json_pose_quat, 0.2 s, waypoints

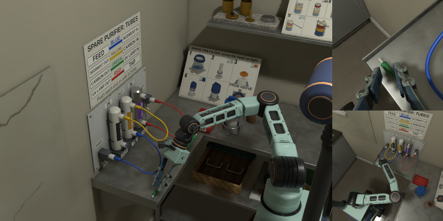R 508 66 43, 25 50 -83, 89 -45 0, 27. Base. Camera -30 1148 1189, 36 -76 -54, -90 -43 0
{"arm": {"position": [0.508, 0.066, 0.043], "rotation": [0.155, -0.814, -0.501, -0.249], "gripper": 0.027}, "base": [0.000, 0.000, 0.000]}

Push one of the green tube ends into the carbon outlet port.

{"arm": {"position": [0.513, 0.078, 0.023], "rotation": [0.150, -0.815, -0.503, -0.247]}}
